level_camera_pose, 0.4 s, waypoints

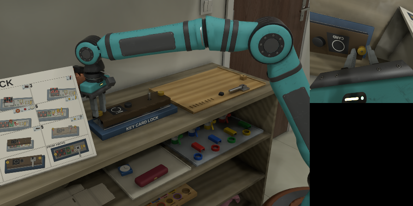R -216 508 1002, 1 100 0, -48 0 -87, 32. Base. Camera 592, -2 43 90, 100 4 0
R446627500501600500452500413032 B500500500

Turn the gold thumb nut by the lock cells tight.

R446627500500600500482500402013
